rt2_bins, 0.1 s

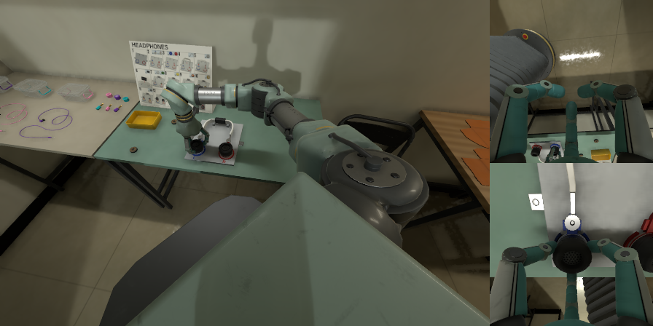R 565 -191 44, 1 0 -100, -99 -16 -1, 50, tips 0 -32 145, 29 18 145, -28 17 145. L 312 371 200, 0 0 -100, 42 91 0, 22, tips 0 19 133, 17 -10 132, -17 -9 133. Base. Head -41 55. Camera 75 -45 582, 43 -37 -82, -66 -75 0

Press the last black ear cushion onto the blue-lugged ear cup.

0 128 128 128 128 128 128 192 128 128 128 128 128 128 128 128 128 128 128 128 128 128 128 215 128 128 128 128 128 128 128 128 128 128 128 128 128 128
